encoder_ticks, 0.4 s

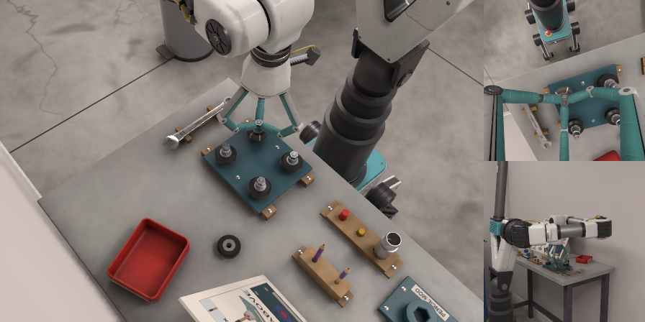R joints 101 29 -90 120 -86 90 -134, 370 -10 33, 0 0 -100, 71 71 0, 10, tips 0 -11 167, 10 6 167, -10 6 167. Torso joints 263. Camera 720 312 705, -36 -37 -86, -77 63 6
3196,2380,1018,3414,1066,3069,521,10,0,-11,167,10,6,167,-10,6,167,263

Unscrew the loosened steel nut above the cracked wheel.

3199,2379,1018,3410,1070,3070,363,12,0,-12,167,11,6,167,-11,7,167,262
